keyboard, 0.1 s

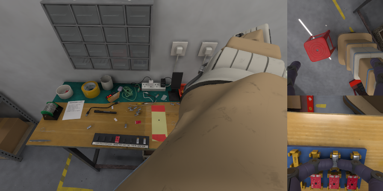R 409 669 283, 0 100 0, -100 0 4, 6, tips 0 -11 130, 0 11 131. L -380 350 -158, 0 100 0, 57 0 82, 126, tips 0 75 146, 0 -74 147. Base. Head -55 50. Camera 690, 0 77 64, 100 0 0

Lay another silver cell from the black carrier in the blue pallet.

R> x5
